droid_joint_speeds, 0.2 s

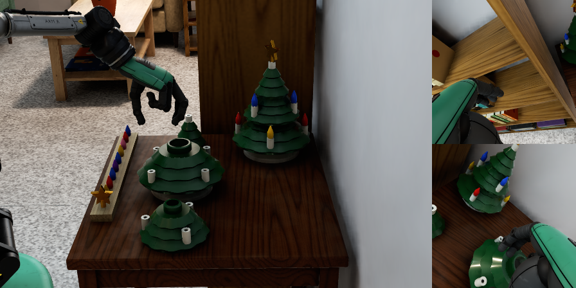R joints 18 94 -22 124 51 -58 67, 468 -390 129, 1 -1 -100, 94 -35 1, 53, tips 15 13 124, 24 80 126, 6 80 125, -10 40 62, -22 39 56. L joints 110 11 -79 95 65 -98 80, 490 -84 323, 0 0 -100, -100 0 0, 96, tips 15 12 123, 21 -106 124, 4 -106 125, -13 -107 122, -28 -104 102. Torso joints 222. Camera 169 -1526 605, 31 85 -42, 93 -36 -3

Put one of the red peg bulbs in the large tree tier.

[-0.05, 0.02, -0.08, 0.32, -0.10, 0.30, -0.24, 0.46, 0.000, 0.000, 0.000, 0.000, 0.000, 0.000, 0.000, 0.000, 0.000, 0.000, 0.000, 0.005, 0.003, 0.003, 0.006, 0.00, 0.01, 0.00, 0.01, 0.00, 0.00, 0.00, 0.00, 0.000, 0.000, 0.000, 0.000, 0.000, 0.000, 0.000, 0.000, 0.000, 0.000, 0.000, 0.000, 0.000, 0.000, 0.000, 0.000]
